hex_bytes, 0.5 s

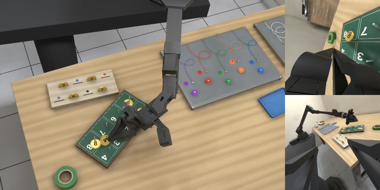R -431 772 673, 98 19 -5, -7 10 -99, 66. L -38 882 411, -76 42 -50, 33 91 26, 1. Camera 960, 4 84 53, 100 -5 0

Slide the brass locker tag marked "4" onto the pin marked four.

8008008008008008000007278D3895834825856FFF
